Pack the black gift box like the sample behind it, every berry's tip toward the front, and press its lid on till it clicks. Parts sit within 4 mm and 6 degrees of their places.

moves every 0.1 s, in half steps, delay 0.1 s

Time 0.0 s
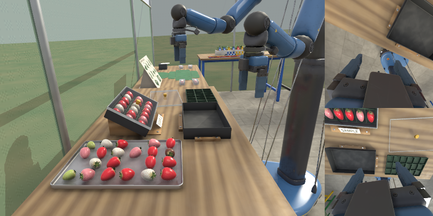C520 R523543531500600500480500598094e591500571 L580561437500600500480500598094e642527480

hold
B501502498
B503508493
B505516485
L499502496 B508524478
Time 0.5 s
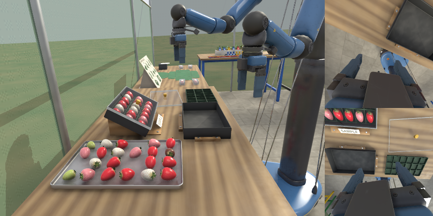C520 R523543531500600500482500598094e590500570 L578561437500600500482500598094e641527479

B511531472
B514538466
R499500494 B517543460
B519548454
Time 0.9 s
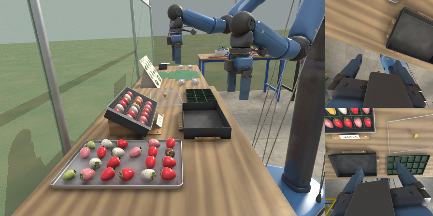C520 R518543531500600500491500600094e590500564 L564561431500600500491500600094e633527469

B520553450
B522557447
B524560444
B525562441
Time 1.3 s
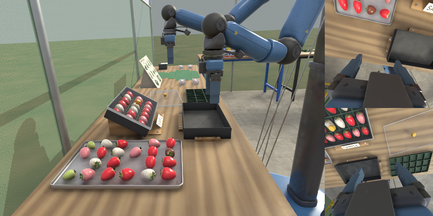C520 R511543532500600500507500600094e587500553 L540561426500600500507500600094e615527453

B525563440
B525563440
B525562441
B525561442
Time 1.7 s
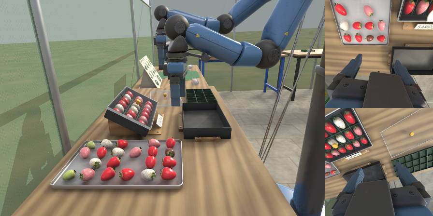C520 R502543534500600500525500597094e581500542 L511561425500600500525500597094e590527438

B523559444
B521556447
B520552451
B518547456
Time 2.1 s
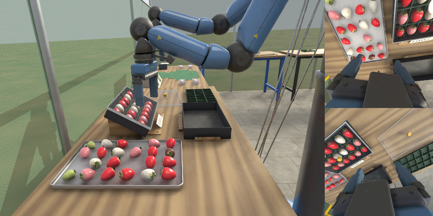C520 R494543538500600500542500591094e574500532 L485561429500600500542500591094e564527428

B515541461
B513535467
B510528474
B507521480
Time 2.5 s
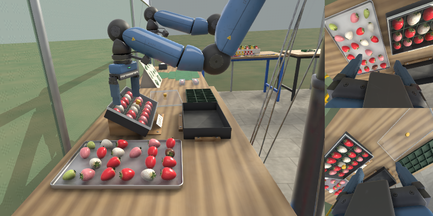C520 R489543541500600500552500586094e567500526 L468561434500600500552500586094e545527424

B505514487
B502506494
hold
hold
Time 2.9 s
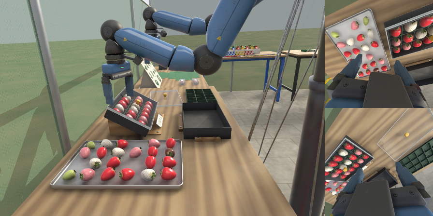C520 R488543542500600500555500584094e565500524 L463561436500600500555500584094e538527423

hold
hold
hold
hold
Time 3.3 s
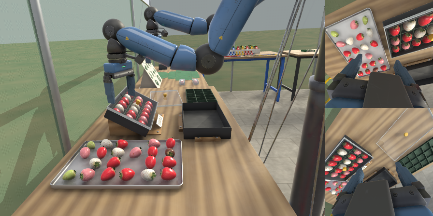C520 R489543543500600500555500584094e565500524 L464561436500600500555500584094e539527423

hold
hold
hold
R514508507500498500500 L513506493500500500460
